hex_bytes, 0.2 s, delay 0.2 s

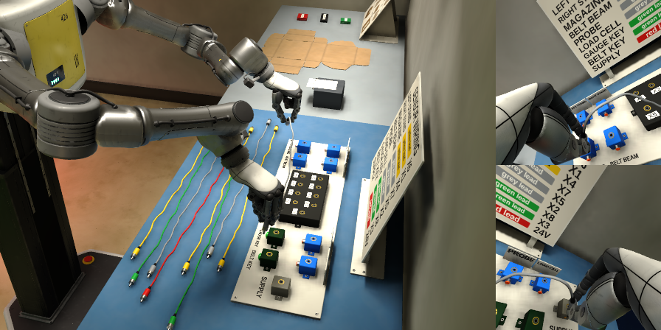R 47 766 891, 5 99 -12, 83 -11 -55, 1, tips 17 38 134, 18 62 136, 7 48 70, -11 46 62. L 124 766 1350, 8 100 5, -100 7 5, 1, tips 16 -38 135, 17 -62 137, 7 -48 72, -11 -45 64. Base. Camera 926, 0 57 82, 100 -1 0

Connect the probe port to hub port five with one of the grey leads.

94389E83781898A8C6FFF8008008008008008008008008008008047F19517848417F29A8792FFF8007DE7F380081F7EE8008007DE8007F97EC800800800
